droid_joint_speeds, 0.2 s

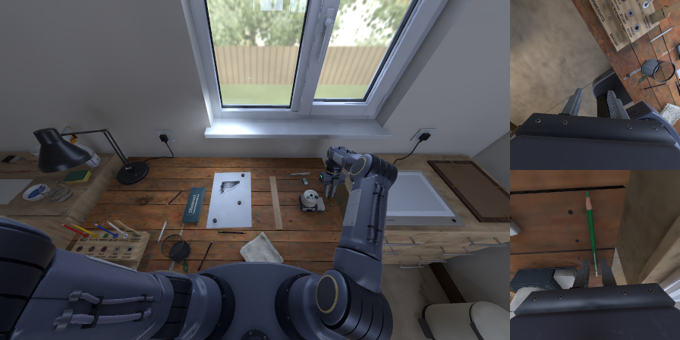R joints 19 70 -2 49 -26 81 -9, 522 -386 18, -43 -2 -90, 3 -100 0, 20. L joints 85 -21 -10 120 -2 61 -45, 30 470 284, 0 0 -100, 76 -64 0, 47. Torso joints 520. Base. Head 0 50. Camera 49 0 779, 64 0 -77, 0 -100 0

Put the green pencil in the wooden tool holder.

[0.01, 0.02, 0.00, -0.01, 0.00, -0.02, -0.01, 0.82, 0.00, 0.00, 0.00, 0.00, 0.00, 0.00, 0.00, 0.57, 0.000, 0.000, 0.000, 0.00, 0.00, 0.00]
